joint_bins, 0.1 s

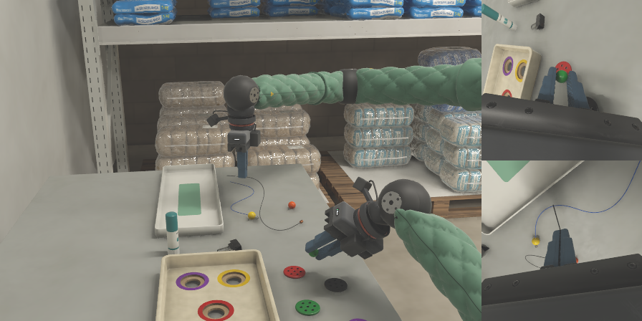R joints 68 68 -64 106 -97 97 66, 724 -472 913, 0 0 -100, -50 -87 0, 0. L joints 45 27 -57 124 -145 72 150, 676 -100 878, 51 -57 -64, -75 6 -65, 19. Torso joints 594. Camera 1042 716 1370, -24 -91 -33, -97 26 -2

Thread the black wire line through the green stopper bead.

130 123 128 126 128 130 117 8 128 128 128 128 128 128 128 0 128
